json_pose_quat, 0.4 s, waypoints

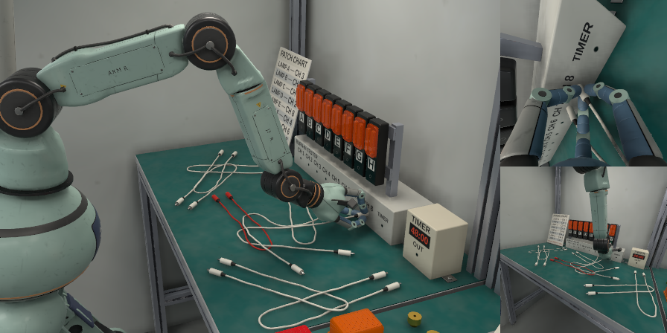R 681 -119 35, 86 4 -51, -52 14 -85, 6, tips 0 -12 143, 9 4 145, -10 5 145. Base. Camera 23 -1136 681, 32 86 -40, 94 -35 -2
{"arm": {"position": [0.681, -0.119, 0.035], "rotation": [0.383, -0.580, 0.649, -0.310], "gripper": 0.006, "thumb": [0.000, -0.012, 0.143], "index": [0.009, 0.004, 0.145], "middle": [-0.010, 0.005, 0.145]}, "base": [0.000, 0.000, 0.000]}

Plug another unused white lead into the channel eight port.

{"arm": {"position": [0.678, -0.119, 0.036], "gripper": 0.003, "thumb": [0.000, -0.014, 0.143], "index": [0.010, 0.004, 0.145], "middle": [-0.011, 0.005, 0.145]}}
